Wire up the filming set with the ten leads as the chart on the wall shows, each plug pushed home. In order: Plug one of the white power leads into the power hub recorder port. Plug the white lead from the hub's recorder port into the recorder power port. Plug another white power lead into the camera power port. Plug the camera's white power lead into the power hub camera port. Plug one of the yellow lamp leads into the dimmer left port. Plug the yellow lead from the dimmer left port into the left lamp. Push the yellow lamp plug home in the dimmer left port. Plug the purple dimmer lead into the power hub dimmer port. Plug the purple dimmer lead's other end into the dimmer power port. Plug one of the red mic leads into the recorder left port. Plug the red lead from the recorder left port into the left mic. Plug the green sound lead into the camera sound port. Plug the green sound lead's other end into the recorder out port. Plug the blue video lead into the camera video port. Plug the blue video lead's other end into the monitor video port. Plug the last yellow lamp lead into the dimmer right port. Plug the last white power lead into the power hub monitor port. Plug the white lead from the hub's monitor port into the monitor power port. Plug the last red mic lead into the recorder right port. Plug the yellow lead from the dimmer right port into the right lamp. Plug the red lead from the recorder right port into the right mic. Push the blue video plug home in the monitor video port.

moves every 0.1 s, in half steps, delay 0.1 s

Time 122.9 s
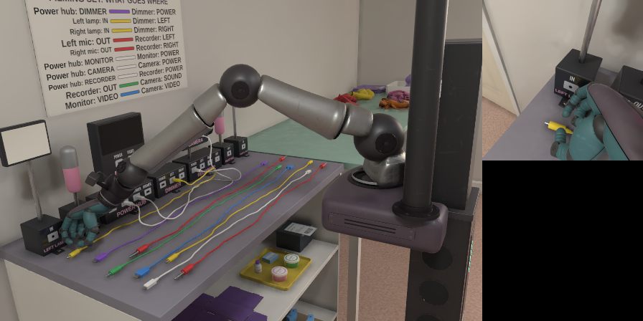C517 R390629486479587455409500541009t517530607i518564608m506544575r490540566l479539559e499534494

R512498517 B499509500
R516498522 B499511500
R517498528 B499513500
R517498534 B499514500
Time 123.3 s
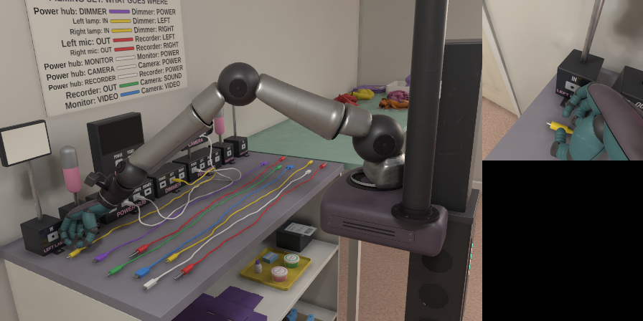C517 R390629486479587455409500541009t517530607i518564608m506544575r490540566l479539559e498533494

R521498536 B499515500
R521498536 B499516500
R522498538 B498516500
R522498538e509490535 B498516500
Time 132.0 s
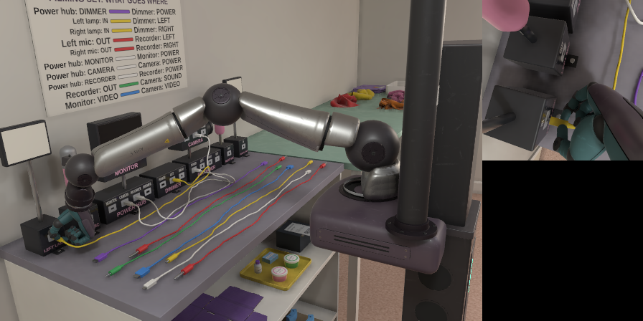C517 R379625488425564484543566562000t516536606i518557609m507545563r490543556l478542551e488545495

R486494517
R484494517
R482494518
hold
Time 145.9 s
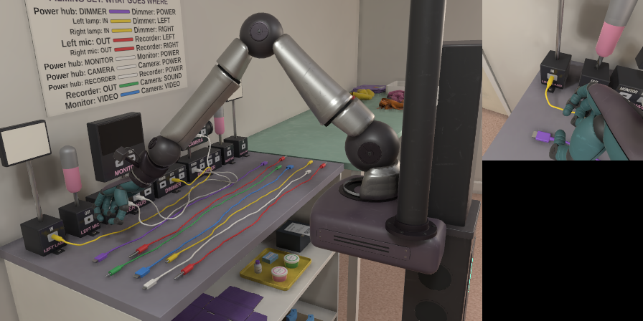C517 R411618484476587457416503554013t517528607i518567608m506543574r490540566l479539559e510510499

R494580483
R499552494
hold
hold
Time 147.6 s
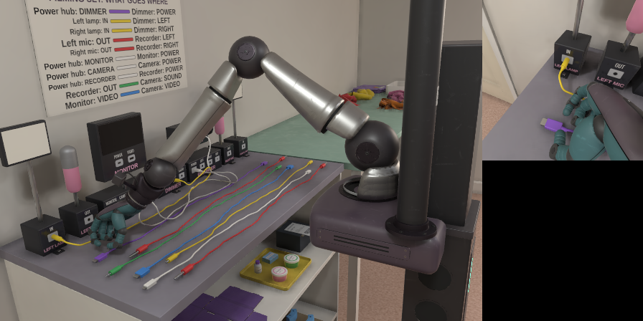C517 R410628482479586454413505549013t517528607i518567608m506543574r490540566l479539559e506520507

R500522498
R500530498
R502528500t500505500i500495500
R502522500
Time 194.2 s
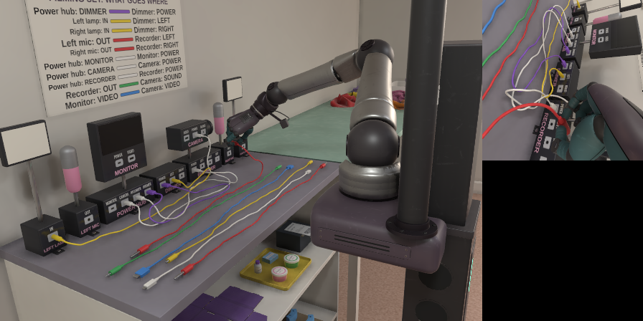C517 R488604607460580545426501433003t518534606i518558608m506545563r490543556l478542551e591535553

R437606526502458504500t501507496i502492495
R429590533502468502500t500505497i501494496
R432562536502480502500
R443540531
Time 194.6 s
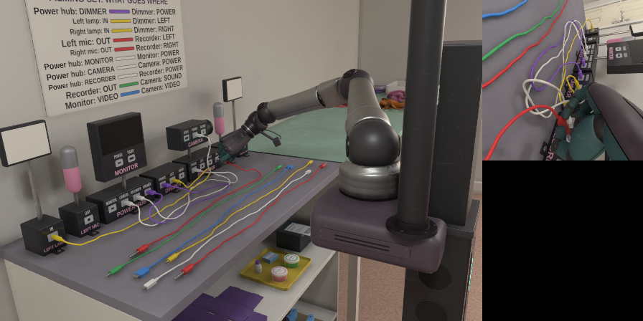C517 R478621611449579535443500418003t518534606i518558608m506545563r490543556l478542551e577553561

R464518521500496500500
R481506510
hold
hold
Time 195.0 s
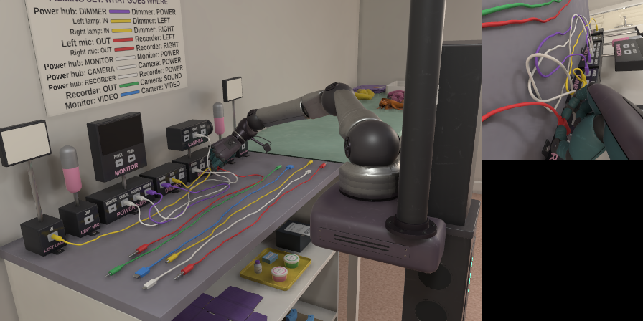C517 R472625614448579533446500416003t518534606i518558608m506545563r490543556l478542551e571557562

hold
R500498498502500500500
hold
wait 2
R494498501500496500500
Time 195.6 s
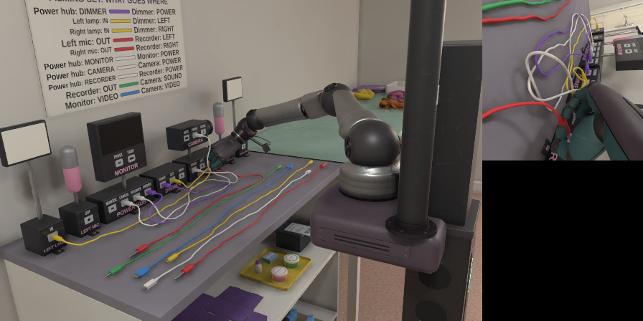C517 R472625615448578534446500416003t518534606i518558608m506545563r490543556l478542551e571557562

R487498505500492500500
R485498507
R485498505
R489498505
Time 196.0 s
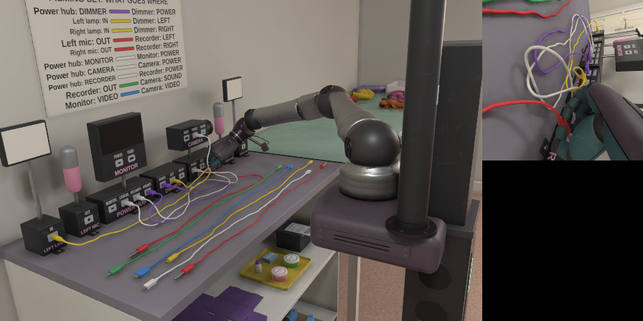C517 R470625616447578532448500414003t518534606i518558608m506545563r490543556l478542551e567559562

R490498503
R489498505
R489496505
hold
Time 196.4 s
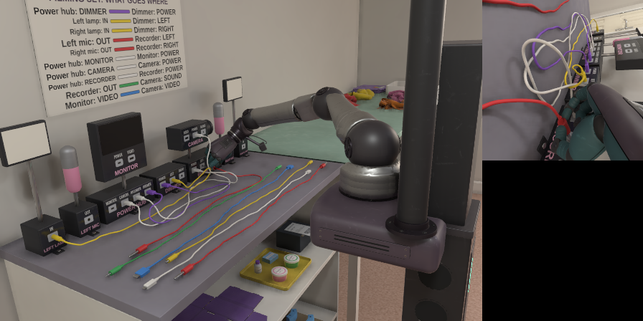C517 R468625617447578532449500414003t518534606i518558608m506545563r490543556l478542551e564560562

hold
hold
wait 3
R500498498502500502500t500508496i502490495
R498498500503500506500t500511494i502488493
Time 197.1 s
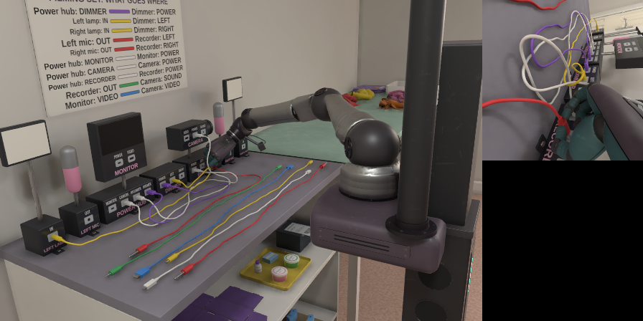C517 R467624617447578532449500414003t518534606i518558608m506545563r490543556l478542551e563560562

R492498503507500511500
R485498507509500513500t501512494i503487493
R481498508509500513500
R481496510509500513500t500514493i503486492
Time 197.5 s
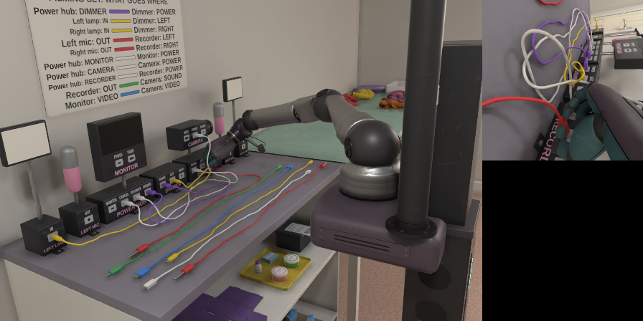C517 R466624618442574535449500414003t519534606i518558608m506545563r490543556l478542551e565562562

R481498510507500511500t500517491i503484490
R483496508507500511500t501519489i504481487
R481496508t501521487i504479485
R481496510t501524485i504478484
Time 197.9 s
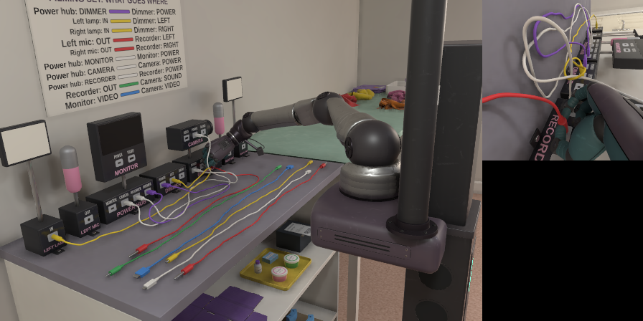C517 R464624619438570537449500414003t519534606i519558607m506545563r490543556l478542551e565564562

R479496512t501526483i505476482
R479496512
R479496510
R481496510t501526482
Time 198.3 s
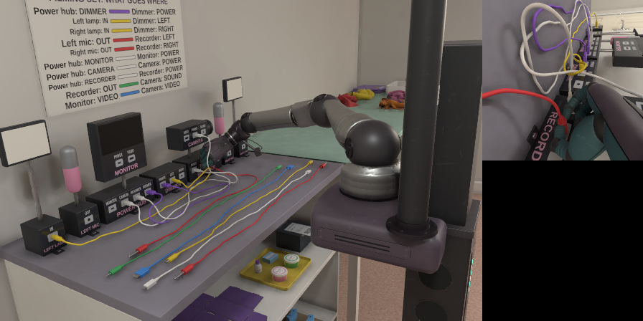C517 R462624620438569537449501414003t520534606i519558607m506545563r490543556l478542551e562565562

hold
hold
hold
hold
R494496503
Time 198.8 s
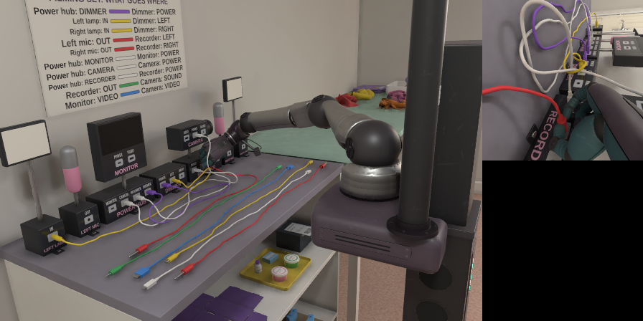C517 R461624621438569537449501414002t522534606i519558607m506545563r490543556l478542551e560566562

R500496498t499520488i504481488
R502496498t499507497i501493497
Rt500499500i500501500
R500496498t500497500i500503500
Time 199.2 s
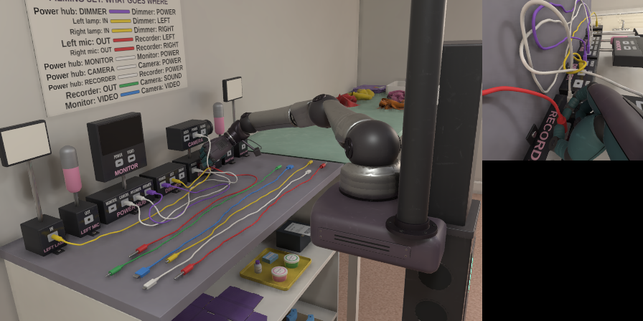C517 R462624621438569537449501414003t522534606i518558608m506545563r490543556l478542551e562565562

Rt501494502i500505500
Rt500496501
Rt499498499m500500501r500500501l500500501
Rt498501499i499502500m500499504r500500503l501498502
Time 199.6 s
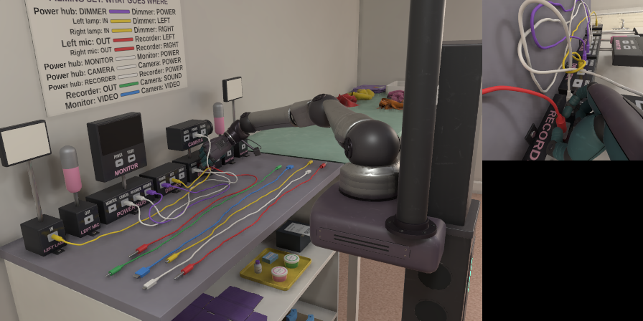C517 R461624621438569537449501414010t522529607i518563607m506545563r490543556l478542551e562565562

Rr500499502
R502496496r500499502l500500502
R507490495m500500501l500500501
R519480486m500500501r500499501l500500501
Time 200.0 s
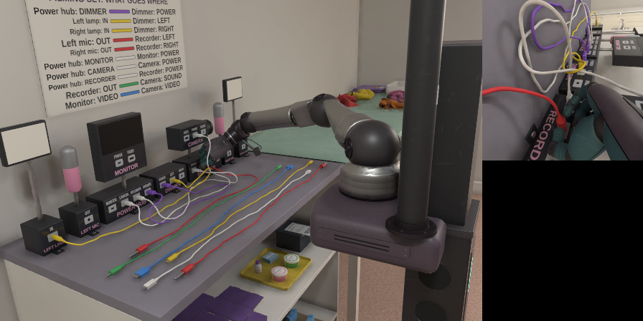C517 R462623621438569537449501414009t520530606i518564607m506544567r490542559l478541554e562565562

R537468475t499500500m500500503r500500502l500499502
R558446459498502500500t498500500m500500505r499500503l500499504
R573426447494506497500t498499500i500501500m500500505r499500503
R580406439484514495500m500500504r500500503l501500503
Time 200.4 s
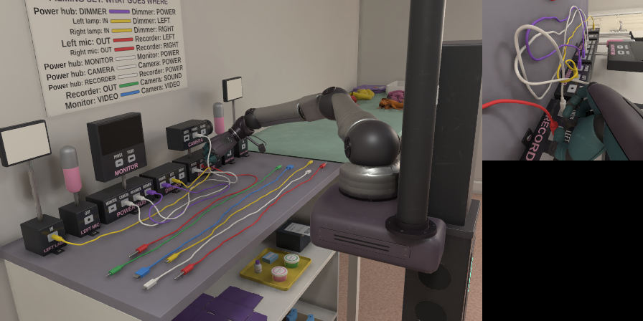C517 R469617616439569538448500415009t519530606i518564608m506544571r490541562l478539557e574557562

R581392433475524492500t499499500
R579386431467530491500m500500502r500500502l501500502
R573384429463534490500
R558390415461536488500r500499501l500500501
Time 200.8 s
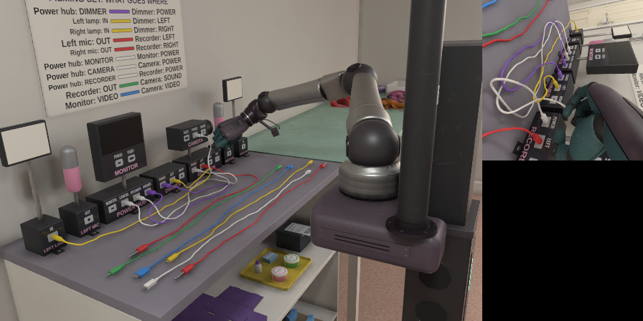C517 R481600606447577535436491424011t518529606i518565608m506544574r490541565l479539559e589539555

R538402399461536488500r500499501
R501430384461536488500
R468462372461536488500
R444490368461536488500
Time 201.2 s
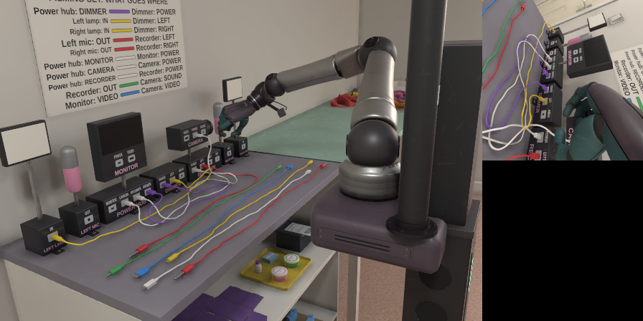C517 R484588589458586527422481441011t518529606i518565608m506544574r490540566l479539560e594522545

R432506365461536488500
R431514365461538488500
R429518365463536488500
R431520363463538488500
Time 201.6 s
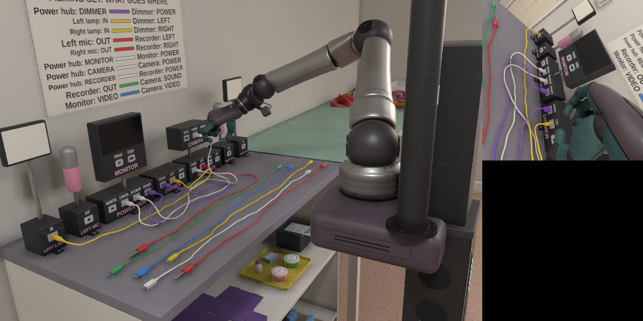C517 R473590568468593516411476462011t518529606i518565608m506544574r490540566l479539560e586512539

R433522363463536488500
R433522363463536488500
R433522363463536488500
R433522363463538488500
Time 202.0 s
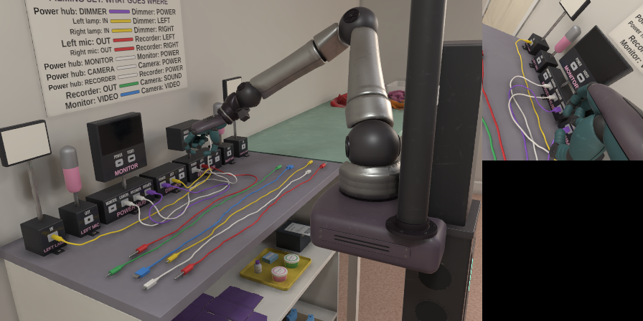C517 R462594547476597502404476486011t518529606i518565608m506544574r490540566l479539560e574504534

R433522363463538488500
R435522363463538488500
R434522365463536488500
R435522363463536490500
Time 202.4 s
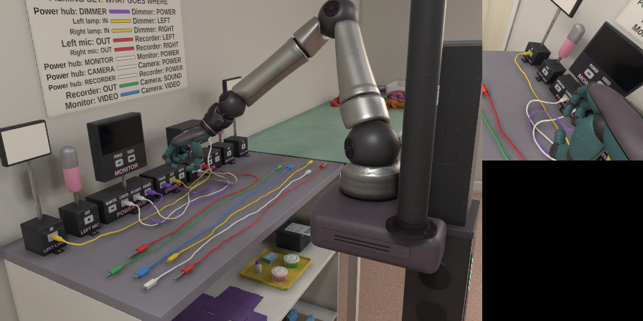C517 R451598526481597486402482510011t518529606i518565608m506544574r490540566l479539560e558499526

R435522363463536490500
R434528365463538488500
R436538369463538488500
R441558380463538488500
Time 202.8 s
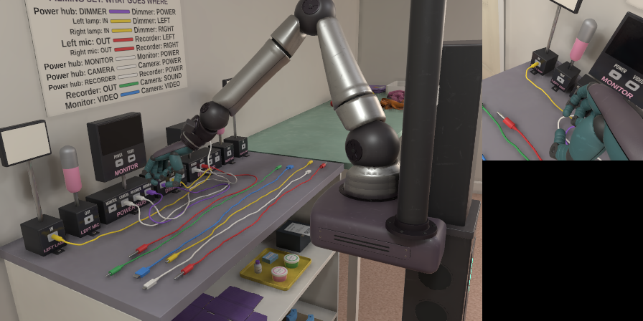C517 R441602504482594470405492532011t518529606i518565608m506544574r490540566l479539560e542497516

R448580393463536488500
R462606418469532491500e404580539
R473618441475526492500e417606574
R487612467e438610586
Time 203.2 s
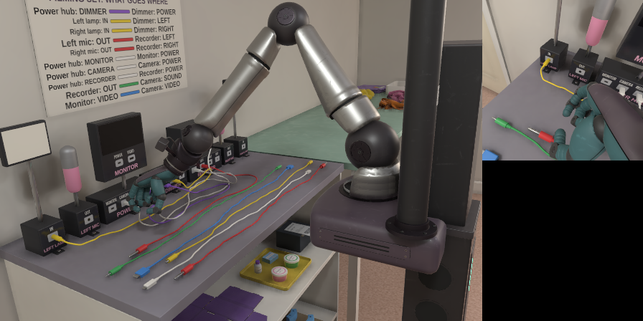C517 R433616489480588457413504548011t518529606i518565608m506544574r490540566l479539560e526506518

R496590484e459596574
R501556494496504500500e477564550
R502530498e489536527
Re495516512
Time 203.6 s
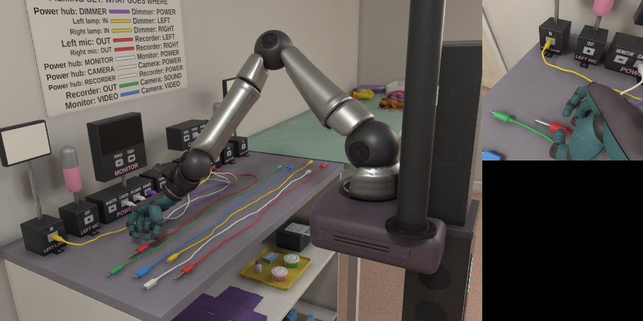C517 R432628487480587454415507551011t518529606i518565608m506544574r490540566l479539560e521518527

R502502500500500502500
hold
hold
hold
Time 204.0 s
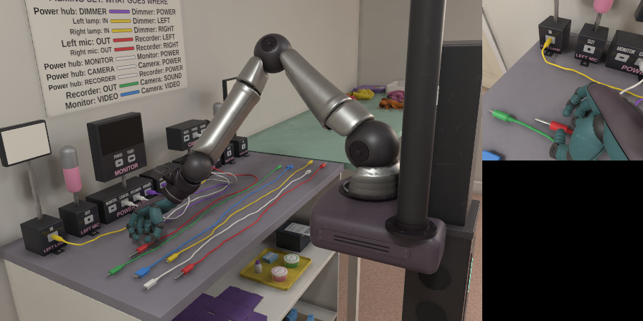C517 R432628487479586454415507552011t518529606i518565608m506544574r490540566l479539560e521519528

R504510500500502500500
R506522503500504500500
R506530503
R504530502t500505500i500495500
